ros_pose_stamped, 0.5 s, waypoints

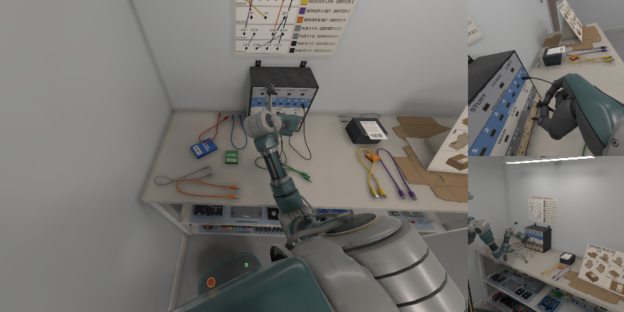R 510 -401 180, 69 -38 -62, -49 -87 -2, 0, tips 19 36 107, 20 54 108, 7 46 62, -10 43 55, -22 42 51. Base. Camera 120 -31 633, 53 -21 -82, -37 -93 0
pose: {position: {x: 0.5103, y: -0.4013, z: 0.1799}, orientation: {x: 0.868, y: -0.233, z: 0.425, w: 0.104}}
gripper: {position: 0.0000}
thumb: {thumb_x: 0.0187, thumb_y: 0.0358, thumb_z: 0.1065}
index: {index_x: 0.0201, index_y: 0.0545, index_z: 0.1084}
middle: {middle_x: 0.0065, middle_y: 0.0457, middle_z: 0.0616}
ring: {ring_x: -0.0099, ring_y: 0.0431, ring_z: 0.0553}
little: {little_x: -0.0220, little_y: 0.0420, little_z: 0.0506}
base: {forward: 0.0000, left: 0.0000, turn_left: 0.000}

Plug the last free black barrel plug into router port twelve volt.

pose: {position: {x: 0.4959, y: -0.4227, z: 0.1742}, orientation: {x: 0.906, y: -0.255, z: 0.335, w: 0.053}}
gripper: {position: 0.0006}
thumb: {thumb_x: 0.0204, thumb_y: 0.0451, thumb_z: 0.1014}
index: {index_x: 0.0207, index_y: 0.0463, index_z: 0.1032}
middle: {middle_x: 0.0065, middle_y: 0.0456, middle_z: 0.0626}
ring: {ring_x: -0.0102, ring_y: 0.0436, ring_z: 0.0556}
little: {little_x: -0.0215, little_y: 0.0415, little_z: 0.0510}
base: {forward: 0.0000, left: 0.0001, turn_left: 0.001}
